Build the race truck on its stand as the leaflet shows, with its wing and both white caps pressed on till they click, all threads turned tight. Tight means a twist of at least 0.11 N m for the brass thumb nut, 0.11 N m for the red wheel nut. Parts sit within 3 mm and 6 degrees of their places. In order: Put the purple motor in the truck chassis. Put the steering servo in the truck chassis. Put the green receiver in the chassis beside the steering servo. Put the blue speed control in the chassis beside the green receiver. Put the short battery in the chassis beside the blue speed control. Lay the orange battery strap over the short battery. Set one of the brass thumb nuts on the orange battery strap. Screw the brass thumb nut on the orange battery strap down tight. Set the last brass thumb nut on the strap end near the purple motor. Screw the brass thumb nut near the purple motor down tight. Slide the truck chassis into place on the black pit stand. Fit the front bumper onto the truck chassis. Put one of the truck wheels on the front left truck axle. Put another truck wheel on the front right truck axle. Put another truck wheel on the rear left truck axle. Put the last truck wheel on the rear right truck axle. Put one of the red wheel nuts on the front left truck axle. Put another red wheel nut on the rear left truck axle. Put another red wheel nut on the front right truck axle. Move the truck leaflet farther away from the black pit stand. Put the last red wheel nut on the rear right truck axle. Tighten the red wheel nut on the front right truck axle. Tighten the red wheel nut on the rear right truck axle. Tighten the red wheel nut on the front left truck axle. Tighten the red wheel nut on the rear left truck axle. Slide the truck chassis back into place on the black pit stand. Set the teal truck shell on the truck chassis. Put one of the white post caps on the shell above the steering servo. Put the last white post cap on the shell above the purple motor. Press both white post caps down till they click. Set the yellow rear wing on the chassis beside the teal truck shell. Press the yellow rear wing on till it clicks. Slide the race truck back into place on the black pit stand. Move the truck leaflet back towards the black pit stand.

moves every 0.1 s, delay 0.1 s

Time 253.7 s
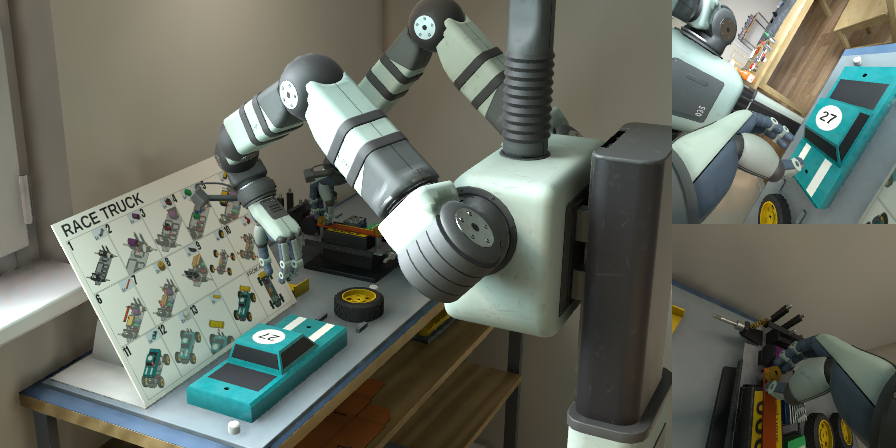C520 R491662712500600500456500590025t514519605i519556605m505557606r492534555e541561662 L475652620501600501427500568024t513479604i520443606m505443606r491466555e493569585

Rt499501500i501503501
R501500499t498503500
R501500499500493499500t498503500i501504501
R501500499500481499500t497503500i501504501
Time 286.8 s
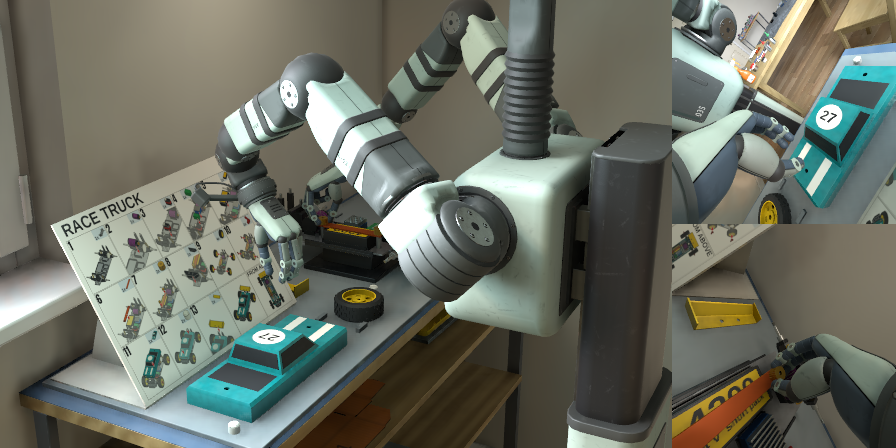C520 R491662711500600500401500515008t506529603i521549605m504551604r492534548e556563681 L475652620501600501427500568024t513479604i520443606m505443606r491466555e493569585

R498498496
Rt518528487r500501499
hold
hold
Rt519528486i497486494
hold
hold
Rt520529486
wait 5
Ri496485493m500490495
hold
Ri497486494
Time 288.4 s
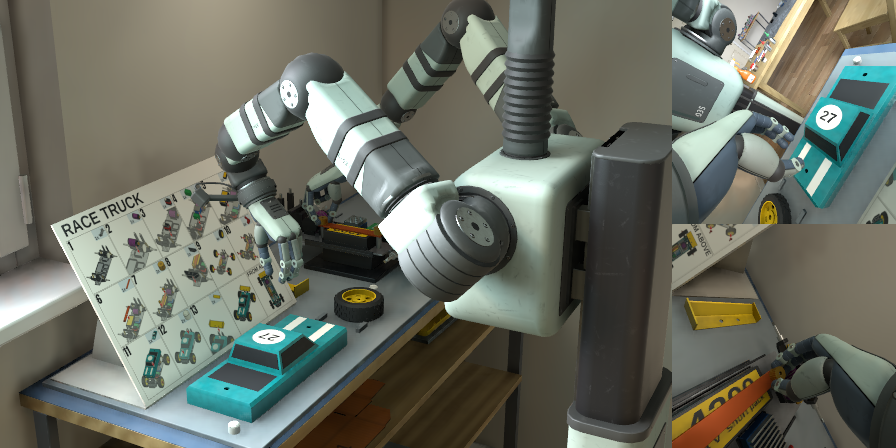C520 R491662711500600500401500515008t505529604i520549605m504551604r492536546e556563681 L475652620501600501427500568024t513479604i520443606m505443606r491466555e493569585

Rt516527488i498488495m501492496
R499498498t510512497i499494498m501496499
R500498499t499500500i499500500m499500500
R500498501t499499500i499501500m499501500
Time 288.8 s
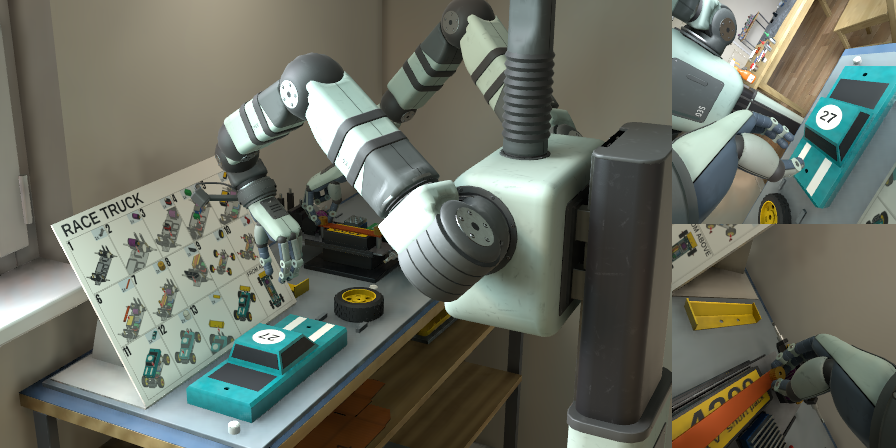C520 R491662711500600500401500515010t505528604i520549605m504552604r492536546e556563681 L475652620501600501427500568024t513479604i520443606m505443606r491466555e493569585

R501498502i499501500
R502499503t500500499i500501500m500501500
Rt500499499i500502500m500502500
Rt501494500i500505500m500506501r500499501
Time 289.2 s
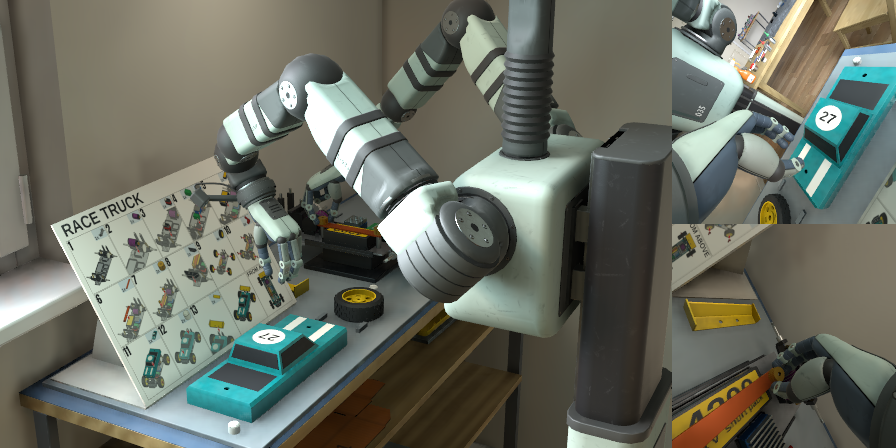C520 R491662711499600499401500515013t505527604i520552605m503553604r492536546e556563681 L475652620501600501427500568024t513479604i520443606m505443606r491466555e493569585

R501499500500500500500t504494501i499506500m501506501r500499504
Rt506496501i499505500m501507502r500498506
Ri500502500m501508502r500499506
Rt504500500m502509502r500499505
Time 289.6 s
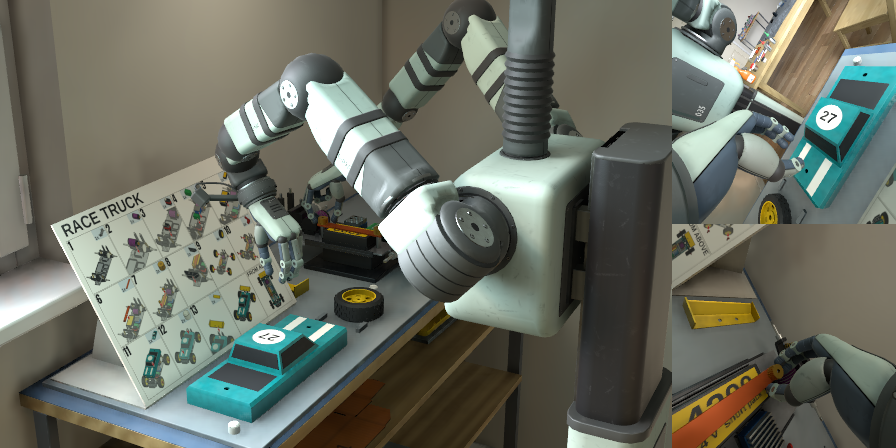C520 R492662712499600499401500515023t510521604i519558605m504556604r492534552e557563682 L476652620501600501427500568024t513479604i520443606m505443606r491466555e493569585

R499493499i500499500m502510502r500500503
R500485498i500499500m502510502
R507481494500499500500m501505501
R517482489500498500500m499497500
